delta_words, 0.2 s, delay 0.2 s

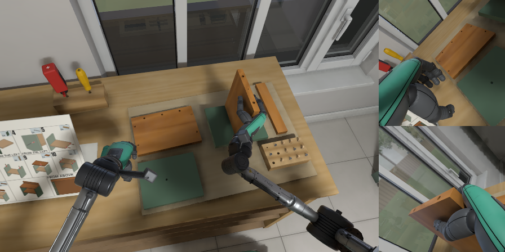R 177 658 481, -27 4 96, 96 -1 27, 12, tips 15 36 123, 19 63 125, 4 63 125, -13 61 121, -28 61 109. L -161 695 269, 1 100 -1, -2 -1 -100, 50, tips 15 -14 124, 21 -79 125, 4 -79 125, -13 -80 121, -28 -81 109. Base. Camera 880, 1 87 50, 100 -1 0

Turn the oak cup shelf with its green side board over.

R down 23 away 1 cw 3 close 12t505537480i501477491m501490495r501494498l500500500 L up 1 tipaway 0 open 1t500500500i500500500r500500500l500500500
